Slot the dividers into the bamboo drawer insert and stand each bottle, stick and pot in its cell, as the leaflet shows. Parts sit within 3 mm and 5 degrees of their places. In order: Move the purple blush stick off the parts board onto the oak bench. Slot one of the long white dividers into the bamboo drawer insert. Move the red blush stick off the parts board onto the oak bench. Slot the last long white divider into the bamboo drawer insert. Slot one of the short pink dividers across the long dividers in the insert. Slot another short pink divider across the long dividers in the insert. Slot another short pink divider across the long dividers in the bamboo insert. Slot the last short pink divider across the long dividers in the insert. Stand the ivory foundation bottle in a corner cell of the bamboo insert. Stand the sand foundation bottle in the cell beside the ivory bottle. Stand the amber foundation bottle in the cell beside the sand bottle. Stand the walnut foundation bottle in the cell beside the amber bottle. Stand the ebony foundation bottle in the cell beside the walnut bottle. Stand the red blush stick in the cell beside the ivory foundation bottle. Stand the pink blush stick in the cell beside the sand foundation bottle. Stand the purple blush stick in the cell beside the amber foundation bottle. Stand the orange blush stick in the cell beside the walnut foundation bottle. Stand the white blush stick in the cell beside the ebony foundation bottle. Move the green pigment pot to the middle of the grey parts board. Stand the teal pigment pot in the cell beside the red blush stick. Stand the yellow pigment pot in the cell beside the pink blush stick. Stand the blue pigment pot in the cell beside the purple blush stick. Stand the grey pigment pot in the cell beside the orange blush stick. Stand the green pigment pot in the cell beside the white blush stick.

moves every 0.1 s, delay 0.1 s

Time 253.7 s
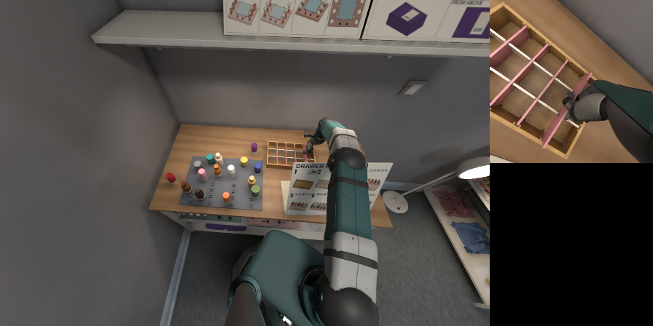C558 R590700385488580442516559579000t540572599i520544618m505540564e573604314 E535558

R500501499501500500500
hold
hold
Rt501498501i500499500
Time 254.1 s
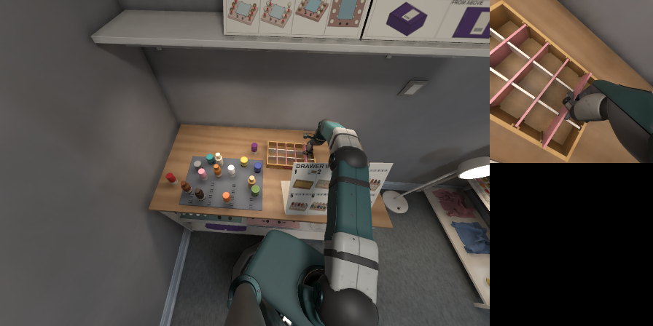C558 R590701385488582443517558580000t540572599i520544618m505540564e573602314 E535558

hold
Rt501498501
Rt501498501
hold
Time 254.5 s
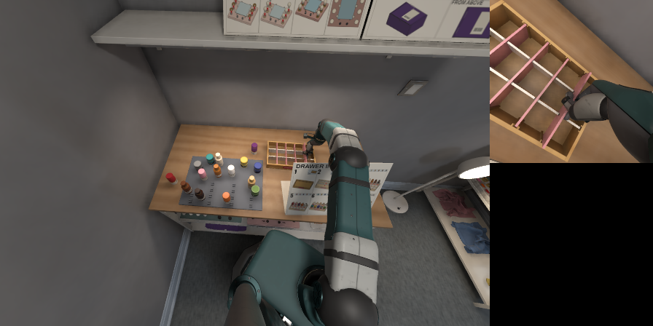C558 R590701385488581443517558580000t541572599i520543618m505540564e573602314 E535558

Rt501499500i500500499
R500500500t501499500
hold
R500500500t501499500i500501500
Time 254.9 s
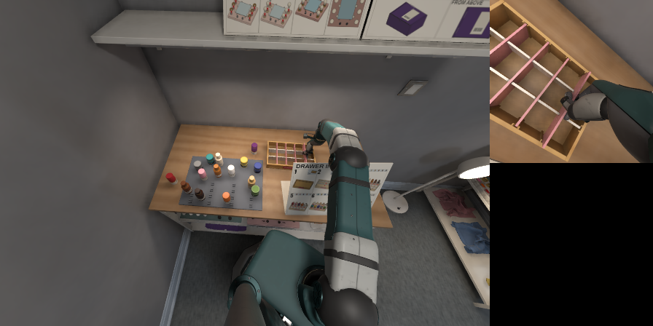C558 R590701385488581443517558580000t543570599i520543617m505540564e573602314 E535558

hold
Rt501500500i500500501
Rt501500500
hold
Rt501500500
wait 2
Rt501500500
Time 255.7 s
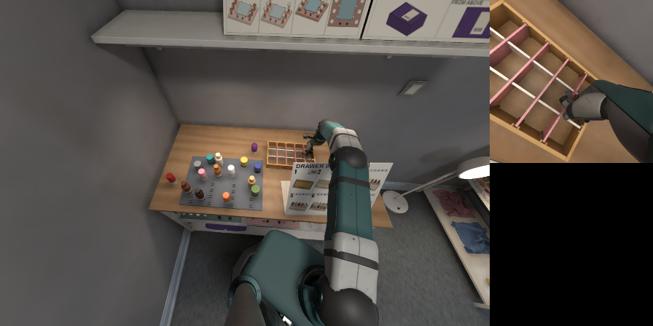C558 R590701385488582443517558580000t546569599i520543618m505540564e573602314 E535558

hold
Rt501500500
Rt501500499
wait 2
R501489500t505501498
R501478500t505501498
R501476500t504501498
